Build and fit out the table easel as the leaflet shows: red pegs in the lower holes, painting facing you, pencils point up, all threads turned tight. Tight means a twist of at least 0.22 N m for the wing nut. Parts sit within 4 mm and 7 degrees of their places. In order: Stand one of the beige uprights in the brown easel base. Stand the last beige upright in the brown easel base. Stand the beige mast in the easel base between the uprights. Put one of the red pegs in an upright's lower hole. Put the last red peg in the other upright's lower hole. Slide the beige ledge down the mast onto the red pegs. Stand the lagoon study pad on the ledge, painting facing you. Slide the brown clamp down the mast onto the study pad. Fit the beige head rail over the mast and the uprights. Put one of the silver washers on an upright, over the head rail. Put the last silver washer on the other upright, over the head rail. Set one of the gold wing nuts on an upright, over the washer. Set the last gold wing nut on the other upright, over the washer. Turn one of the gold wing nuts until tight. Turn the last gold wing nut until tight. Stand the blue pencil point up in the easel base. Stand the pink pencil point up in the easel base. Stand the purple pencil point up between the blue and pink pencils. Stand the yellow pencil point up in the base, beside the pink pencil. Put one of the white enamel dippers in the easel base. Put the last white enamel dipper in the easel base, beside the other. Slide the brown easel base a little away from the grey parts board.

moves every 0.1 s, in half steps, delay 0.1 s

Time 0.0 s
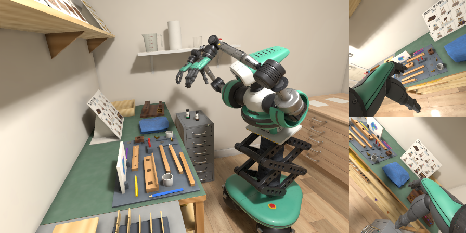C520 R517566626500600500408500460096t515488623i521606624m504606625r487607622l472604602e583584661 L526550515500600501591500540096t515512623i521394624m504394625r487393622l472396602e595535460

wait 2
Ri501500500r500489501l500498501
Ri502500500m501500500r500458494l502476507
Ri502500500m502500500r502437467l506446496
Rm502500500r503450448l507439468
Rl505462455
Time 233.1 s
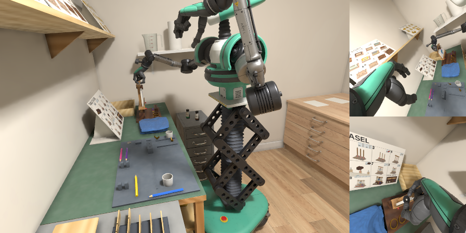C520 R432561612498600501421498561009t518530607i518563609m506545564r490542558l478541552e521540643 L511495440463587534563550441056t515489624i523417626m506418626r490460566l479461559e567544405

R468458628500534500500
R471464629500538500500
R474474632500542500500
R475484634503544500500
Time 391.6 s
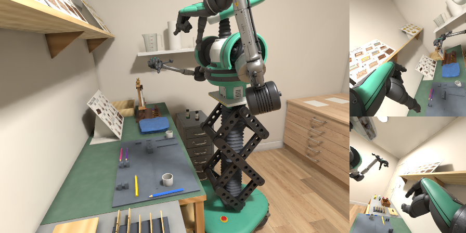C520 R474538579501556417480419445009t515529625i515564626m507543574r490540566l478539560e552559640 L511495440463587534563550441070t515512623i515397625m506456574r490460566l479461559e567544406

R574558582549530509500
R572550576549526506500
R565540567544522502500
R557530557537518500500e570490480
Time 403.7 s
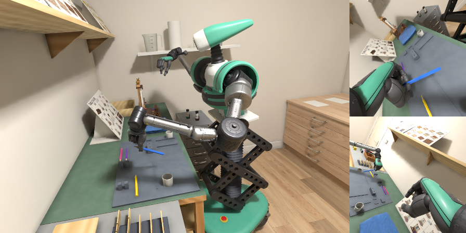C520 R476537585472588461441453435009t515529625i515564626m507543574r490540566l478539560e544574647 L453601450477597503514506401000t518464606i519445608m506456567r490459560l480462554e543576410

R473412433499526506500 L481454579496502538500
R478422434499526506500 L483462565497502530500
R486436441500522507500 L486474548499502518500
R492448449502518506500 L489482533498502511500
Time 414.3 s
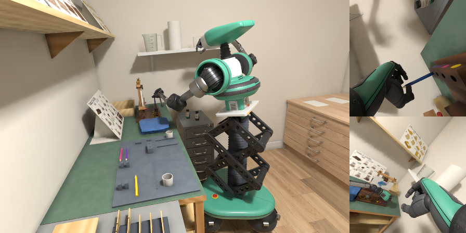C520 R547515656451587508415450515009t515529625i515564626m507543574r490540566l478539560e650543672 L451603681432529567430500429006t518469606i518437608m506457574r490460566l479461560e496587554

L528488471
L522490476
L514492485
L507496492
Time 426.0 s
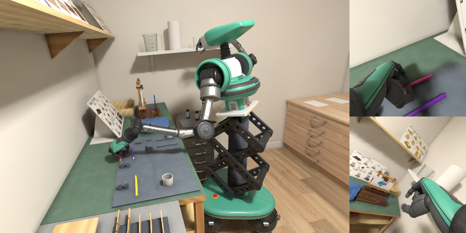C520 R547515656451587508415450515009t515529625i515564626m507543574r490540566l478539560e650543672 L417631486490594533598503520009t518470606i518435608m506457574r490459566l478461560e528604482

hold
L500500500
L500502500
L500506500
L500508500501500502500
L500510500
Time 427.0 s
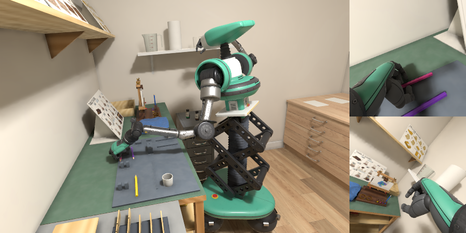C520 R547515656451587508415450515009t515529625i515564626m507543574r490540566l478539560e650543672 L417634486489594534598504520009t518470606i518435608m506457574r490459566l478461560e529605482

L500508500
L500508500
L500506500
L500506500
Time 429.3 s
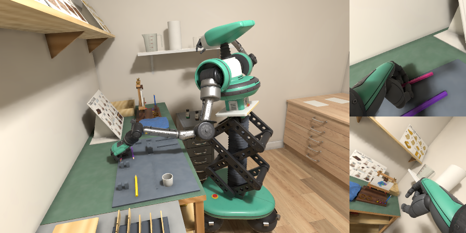C520 R547515656451587508415450515009t515529625i515564626m507543574r490540566l478539560e650543672 L417635486489594534598504520000t518465606i519446607m507457571r490460564l479461557e529605483

L500490500t500497499i500502499m500500497r500500497l500499498
L500480500m500500497r500499498
L500470500m500499498l500499499
L500464500
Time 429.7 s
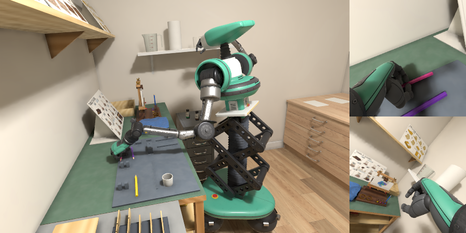C520 R547515656451587508415450515009t515529625i515564626m507543574r490540566l478539560e650543672 L417633486489593534598504520000t518465606i519446608m507457568r490459560l479460555e529605482

L500462500
L500464500
L500472500
L500480500
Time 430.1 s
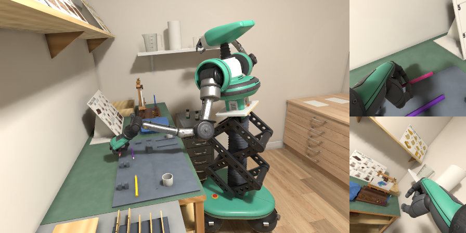C520 R547515656451587508415450515009t515529625i515564626m507543574r490540566l478539560e650543672 L417626486489594534598504520000t518465606i519446608m507456567r490459560l479460554e528604481

hold
hold
hold
Ll501501500
hold
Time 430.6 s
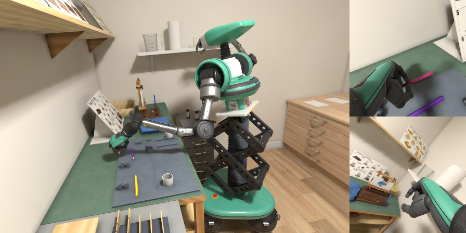C520 R547515656451587508415450515009t515529625i515564626m507543574r490540566l478539560e650543672 L417624486489593534598504520000t518465606i519446608m507456567r491459560l480462554e527603480

Ll501501500
Ll501501500
hold
Ll501501500
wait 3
L508488507499504498500
L515478516498508497500
L529472538495514494500
L539474563492520493500
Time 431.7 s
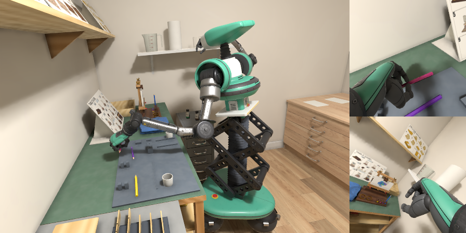C520 R547515656451587508415450515009t515529625i515564626m507543574r490540566l478539560e650543672 L419621488492594533599503516000t518465606i519446608m507456567r491459560l480462554e528603479

L548474594486528495500
L550474615483532500500
L548476629479532506500
L546478633479532508500
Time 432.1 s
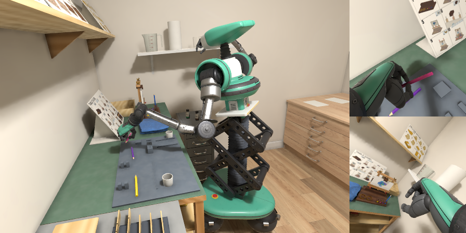C520 R547515656451587508415450515009t515529625i515564626m507543574r490540566l478539560e650543672 L429616507499597524600502497000t518465606i519446608m507456567r491459560l480462554e530603479

L542478636478532514500
L539478636478530517500
L534478637477530522500
L532480636478530524500
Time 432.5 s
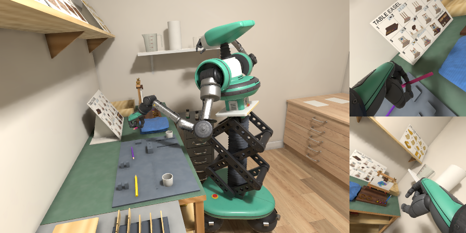C520 R547515656451587508415450515009t515529625i515564626m507543574r490540566l478539560e650543672 L436612534492599508597509476000t518465606i519446608m507456567r491459560l480462554e525602480

L530482637478532527500
L529482636479532528500
L527482637479532528500
L524482636480532530500
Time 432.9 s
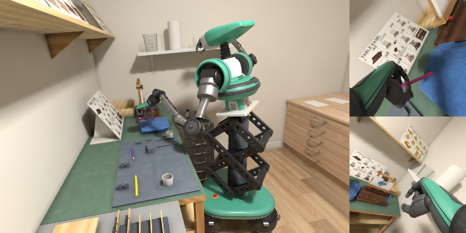C520 R547515656451587509415450515009t515529625i515564626m507543574r490540566l478539560e650543672 L441609558477597496588519456000t518465606i519446608m507456567r491459560l480462554e516601484

L523482638480532533500
L520484637481534534500
L520484637481534534500
L517486637482536533500
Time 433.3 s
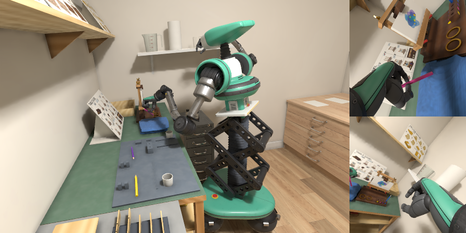C520 R547515656451587509415450515009t515529625i515564626m507543574r490540566l478539560e650543672 L444605585455589489570528435000t518465606i519446608m507456567r491459560l480462554e505602499

L517486637482538533500
L514488636482538536500
L514490636482540536500
L512490636483542535500
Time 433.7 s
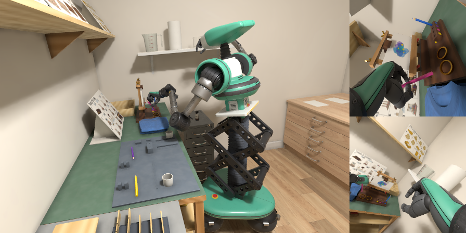C520 R547515656451587509415450515009t515529625i515564626m507543574r490540566l478539560e650543672 L447601616430571492541531414000t518465606i519446608m507456567r491459560l480462554e498601521

L509490636483544535500
L508492634483544535500
L506494632483546535500
L504496632484546532500e479456568
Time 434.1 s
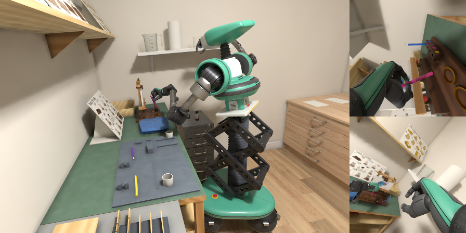C520 R547515656451587509415450515009t515529625i515564626m507543574r490540566l478539560e650543672 L448599644415552507507524403000t518465606i519446608m507456567r491459560l480462554e495596536

L501500622484546529500e480450567
L500504610485544526500e487450562
L498508591488538521500e492456553
L498510574490530517500e496462548
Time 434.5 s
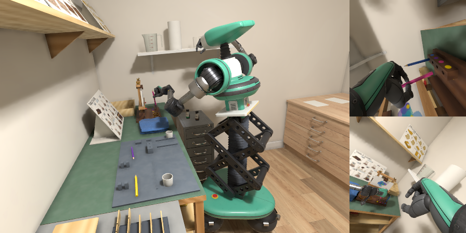C520 R547515656451587508415450515009t515529625i515564626m507543574r490540566l478539560e650543672 L448599668411536527475511404000t518465606i519446608m507456567r491459560l480462554e492586549

L497516550494522512500e499474533
L498518531496516508500
L498514514
hold
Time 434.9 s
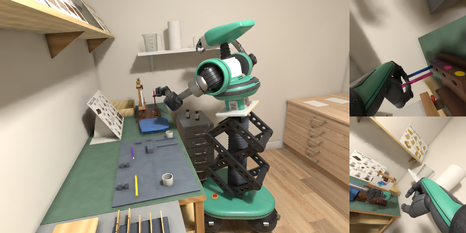C520 R547515656451587508415450515009t515529625i515564626m507543574r490540566l478539560e650543672 L448602678412530538461503408000t518465606i519446608m507456567r491459560l480462554e492582554

L500498500
hold
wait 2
L500502500
L500506500499500498500
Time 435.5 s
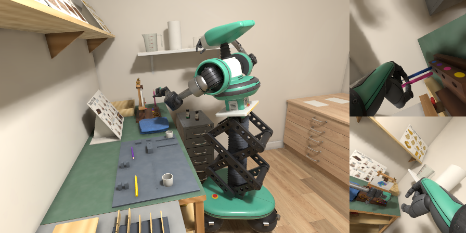C520 R547515656451587508415450515009t515529625i515564626m507543574r490540566l478539560e650543672 L448602678413530538461504408000t518465606i519446608m507456567r491459560l480462554e492582554

L500510500496500498500
L500508500
L502508499499500498500
L502508499
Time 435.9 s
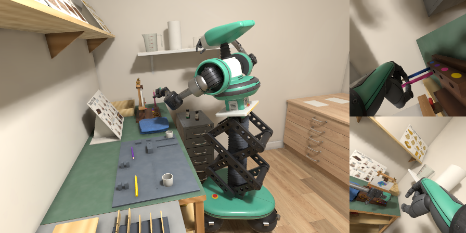C520 R547515656451587508415450515009t515529625i515564626m507543574r490540566l478539560e650543672 L448603678413532538461502408000t518465606i519446608m507456567r491459560l480462554e492582555

L500506500
L500506500
L502506499
L502508499
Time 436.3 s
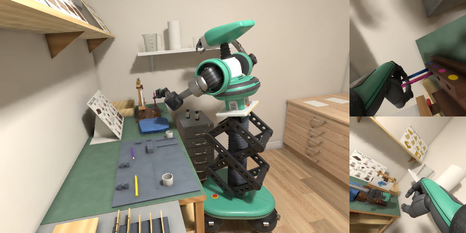C520 R547515656451587508415450515009t515529625i515564626m507543574r490540566l478539560e650543672 L448605678413532538461503408000t518465606i519446608m507456567r491459560l480462554e493583555

L500510500
L500512500
L500512500
L500512500
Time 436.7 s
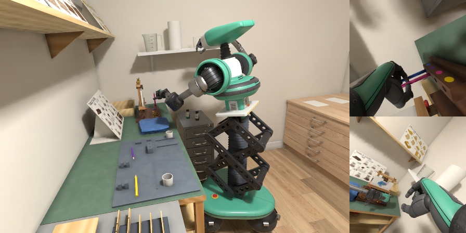C520 R547515656451587508415450515009t515529625i515564626m507543574r490540566l478539560e650543672 L448608678413532538461503408000t518465606i519446608m507456567r491459560l480462554e494584555

L500512500
L500512500
L500512500
L500512500
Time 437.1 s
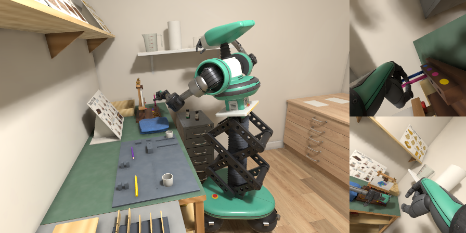C520 R547515656451587508415450515009t515529625i515564626m507543574r490540566l478539560e650543672 L448610678413532538461503408000t518465606i519446608m507456567r491459560l480462554e495585555

L502508499
L502504499
hold
hold
